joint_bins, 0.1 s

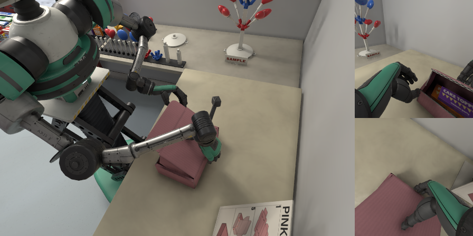R joints 57 14 -50 65 54 -92 41, 518 -43 101, -60 20 -77, 79 3 -61, 96, tips 15 -9 124, 21 104 125, 4 103 126, -12 104 122, -28 102 104. L joints 22 47 -73 130 -33 -86 143, 393 101 104, 63 -37 -69, -63 -76 -16, 20, tips 15 -29 124, 21 -64 126, 4 -64 125, -12 -65 122, -28 -66 109. Torso joints 309. Base. Camera 642 -407 773, -29 54 -79, 93 34 -11

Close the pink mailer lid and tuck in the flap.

128 128 128 128 128 128 128 254 128 127 127 128 128 128 128 128 128 128 128 128 128 128 128 129 125 121 128 115 124 119 27 128 128 128 128 128 128 128 128 128 128 128 128 128 128 128 128 128 128 128
